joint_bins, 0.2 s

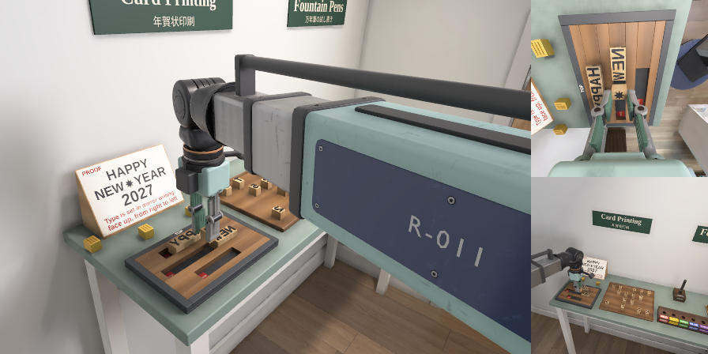R joints 63 86 71 71 0 -86 72, 322 -535 62, 0 0 -100, -71 71 0, 23. Torso joints 665. Base. Camera 294 6 434, -12 -89 -44, -99 11 5

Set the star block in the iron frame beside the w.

128 125 128 128 128 131 128 0 128 128 128 128
